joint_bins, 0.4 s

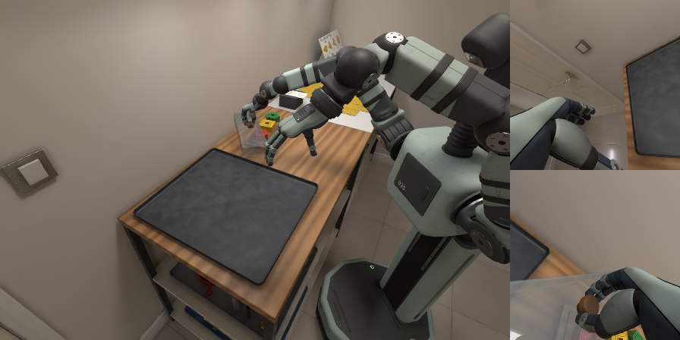R joints 148 21 -15 84 27 -21 10, 542 -519 995, 1 0 -100, 57 -82 1, 21, tips 13 22 104, 20 55 105, 5 55 105, -8 36 47. L joints 156 -2 55 61 73 -42 -30, 519 40 1224, 0 0 -100, -100 0 0, 81, tips 13 10 103, 18 -89 104, 3 -89 105, -11 -90 102. Torso joints 651. Base. Camera 662 479 1547, -11 -77 -63, -99 15 0

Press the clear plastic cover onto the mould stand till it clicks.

132 145 104 117 145 121 141 18 128 128 128 128 128 128 128 128 128 128 128 128 128 128 128 128 128 128 128 255 128 128 128 128 128 128 128 128 128 128 128 128 128 128 128 128
